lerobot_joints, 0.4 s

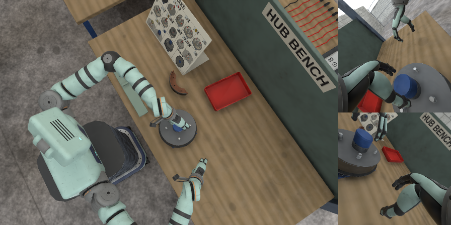R joints 61 102 -51 119 103 -54 34, 487 -342 151, 0 0 -100, 94 35 0, 57, tips 13 4 104, 20 73 105, 6 74 106. L joints 106 30 -77 89 99 -65 49, 510 -119 173, -1 1 -100, -58 82 1, 72, tips 13 3 104, 20 -82 106, 6 -81 105. Torso joints 200. Base. Camera 402 -223 1235, 10 16 -98, 86 -51 0
{"right_j1.pos": 61.0, "right_j2.pos": 102.0, "right_j3.pos": -51.5, "right_j4.pos": 118.6, "right_j5.pos": 103.0, "right_j6.pos": -53.5, "right_j7.pos": 34.3, "right_grip.pos": 70, "right_thumb_x.pos": 13.1, "right_thumb_y.pos": 4.4, "right_thumb_z.pos": 104.4, "right_index_x.pos": 19.6, "right_index_y.pos": 73.3, "right_index_z.pos": 105.2, "right_middle_x.pos": 5.6, "right_middle_y.pos": 73.8, "right_middle_z.pos": 105.6, "left_j1.pos": 106.4, "left_j2.pos": 30.4, "left_j3.pos": -76.8, "left_j4.pos": 88.5, "left_j5.pos": 98.9, "left_j6.pos": -65.2, "left_j7.pos": 49.2, "left_grip.pos": 89, "left_thumb_x.pos": 12.7, "left_thumb_y.pos": 3.0, "left_thumb_z.pos": 104.4, "left_index_x.pos": 19.7, "left_index_y.pos": -82.0, "left_index_z.pos": 105.6, "left_middle_x.pos": 5.6, "left_middle_y.pos": -81.2, "left_middle_z.pos": 105.3, "t1.pos": 200.0, "forward.pos": 0.0, "left.pos": 0.0, "turn_left.pos": 0.0}

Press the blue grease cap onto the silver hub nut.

{"right_j1.pos": 61.0, "right_j2.pos": 102.0, "right_j3.pos": -51.5, "right_j4.pos": 118.6, "right_j5.pos": 103.0, "right_j6.pos": -53.6, "right_j7.pos": 34.4, "right_grip.pos": 70, "right_thumb_x.pos": 13.2, "right_thumb_y.pos": 3.6, "right_thumb_z.pos": 104.4, "right_index_x.pos": 19.6, "right_index_y.pos": 73.5, "right_index_z.pos": 105.2, "right_middle_x.pos": 5.7, "right_middle_y.pos": 74.4, "right_middle_z.pos": 105.5, "left_j1.pos": 106.0, "left_j2.pos": 45.2, "left_j3.pos": -76.2, "left_j4.pos": 102.6, "left_j5.pos": 99.7, "left_j6.pos": -67.4, "left_j7.pos": 55.5, "left_grip.pos": 99, "left_thumb_x.pos": 12.8, "left_thumb_y.pos": 7.3, "left_thumb_z.pos": 104.3, "left_index_x.pos": 19.6, "left_index_y.pos": -85.8, "left_index_z.pos": 105.5, "left_middle_x.pos": 5.6, "left_middle_y.pos": -85.8, "left_middle_z.pos": 105.3, "t1.pos": 200.0, "forward.pos": 0.0, "left.pos": 0.0, "turn_left.pos": 0.0}
